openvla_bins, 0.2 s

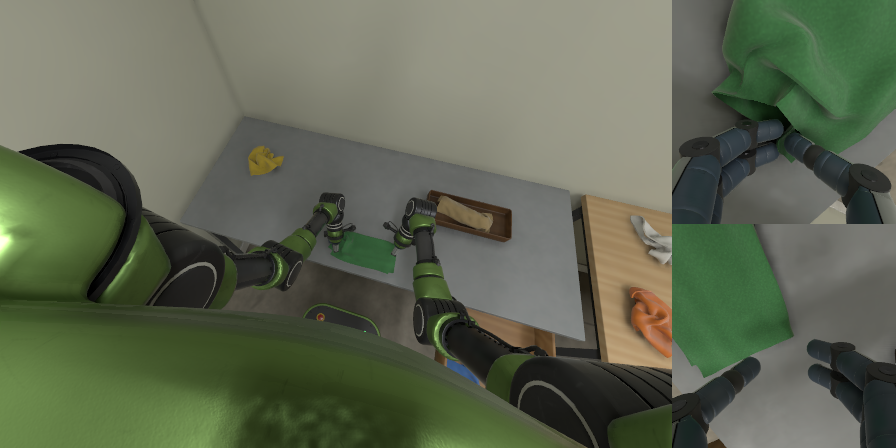R 251 78 977, 9 27 96, 52 -83 19, 39, tips 0 -29 145, 12 28 147, -12 28 147. L -11 82 1050, -5 42 91, 19 89 -40, 2, tips 0 9 142, 12 -9 143, -12 -11 144. Base. Head 18 66. Camera 1804, 0 -41 -91

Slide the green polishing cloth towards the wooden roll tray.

128 128 128 128 128 128 80 128 128 128 128 128 128 128 128 128 128 128 128 128 128 128 18 128 129 128 128 127 129 128 128 128 128 128 128 128 128
